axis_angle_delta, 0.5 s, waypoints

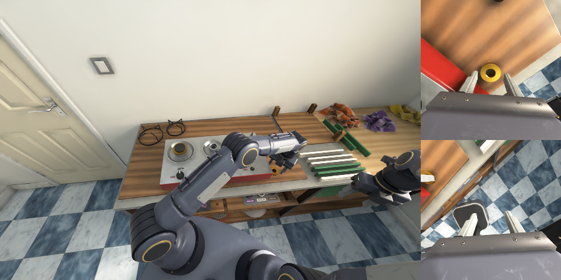R 384 -410 1024, 0 0 -100, -17 -99 0, 64. L 533 -185 875, 0 1 -100, -39 -92 -1, 60. Base. Head 19 48. Camera 47 23 1546, 63 22 -75, 33 -95 0

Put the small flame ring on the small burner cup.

left position: 0.0 0.1 -2.3; rotation: -0.26 -0.90 0.35 0.1; gripper: 6.6
base: 0.0 0.0 0.0
head: -0.1 0.0
